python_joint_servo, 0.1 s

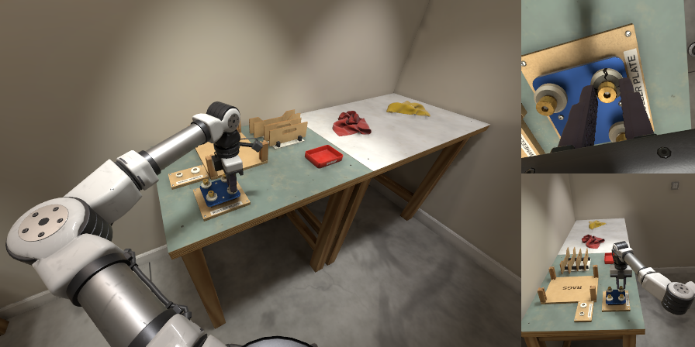R joints -74 99 81 99 80 96 28, 709 199 76, 1 0 -100, -81 -58 -1, 23. Torso joints 558. Base. Camera 254 17 511, 76 15 -63, 19 -98 0
arm.servo_j([-1.285, 1.727, 1.420, 1.735, 1.397, 1.682, 0.480])
arm.gripper.move(0.023)
torso.move(0.558)
base.move(0.000, 0.000, 0.000)

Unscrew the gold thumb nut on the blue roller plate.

arm.servo_j([-1.280, 1.704, 1.402, 1.737, 1.419, 1.707, 1.007])
